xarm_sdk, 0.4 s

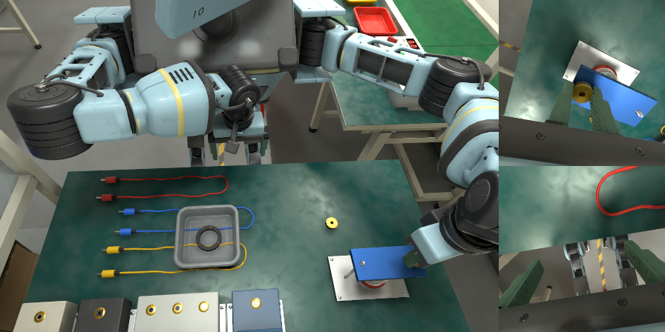R 305 33 47, 0 1 -100, 0 -100 -1, 110. L 627 322 133, 0 -1 -100, 17 -99 0, 24. Base. Camera 740 -3 644, -55 8 -83, 11 99 2
right.set_servo_cartesian([304.7, 33.1, 47.5, -179.6, 0.2, -0.1])
right.set_gripper_position(850)
left.set_servo_cartesian([626.9, 322.0, 133.1, 179.7, 0.2, 9.7])
left.set_gripper_position(185)
base.move(0.0, 0.0, 0.0)

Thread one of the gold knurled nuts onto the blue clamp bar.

right.set_servo_cartesian([304.8, 33.3, 47.5, -179.6, 0.2, -0.1])
left.set_servo_cartesian([626.8, 322.1, 131.8, 179.7, 0.2, -2.8])
left.set_gripper_position(301)
